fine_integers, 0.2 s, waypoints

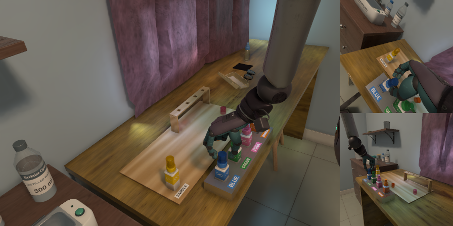R 400 136 129, 0 0 -100, 93 37 0, 30, tips 15 24 124, 24 69 126, 7 70 126, -10 41 66, -22 39 59. Base. Camera 157 647 635, 54 -65 -54, -81 -59 -9
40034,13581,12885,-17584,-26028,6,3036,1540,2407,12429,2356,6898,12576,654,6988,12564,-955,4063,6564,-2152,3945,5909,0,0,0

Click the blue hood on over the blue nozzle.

40035,13578,12864,-17566,-25993,88,1304,1450,3188,12427,2360,5875,12582,653,5912,12564,-958,3985,6570,-2135,3945,5912,42,24,0
